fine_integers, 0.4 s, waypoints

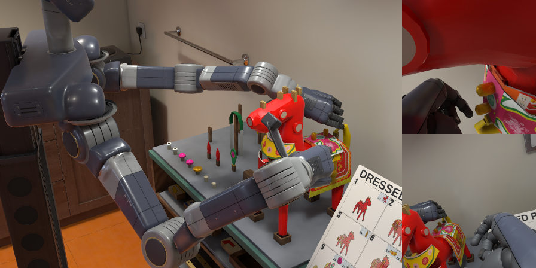R 502 -382 338, 3 86 -51, 99 4 13, 20, tips 17 23 106, 17 72 107, 6 44 74, -10 40 66, -21 39 60. L 723 -115 275, 77 27 -57, -33 94 0, 15, tips 15 -26 124, 15 -68 125, 6 -44 74, -10 -40 66, -21 -39 60. Base. Camera 134 -1200 832, 18 88 -44, 98 -21 -4
50240,-38199,33810,-15185,-17080,-10075,1951,1692,2322,10595,1678,7157,10728,628,4389,7381,-981,4010,6599,-2142,3894,5958,72287,-11481,27497,-3632,21563,1884,1516,1486,-2557,12412,1530,-6770,12488,614,-4377,7429,-970,-4019,6595,-2095,-3873,5970,0,0,0

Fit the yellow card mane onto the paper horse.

50247,-38188,33810,-15191,-17085,-10071,1977,1694,2315,10596,1699,7235,10761,630,4387,7347,-986,4006,6607,-2122,3896,5962,71326,-11839,28986,-3642,21577,1903,1523,1455,-2568,12408,1455,-6814,12474,571,-4386,7364,-974,-4048,6552,-2070,-3863,5976,-3,-23,-4
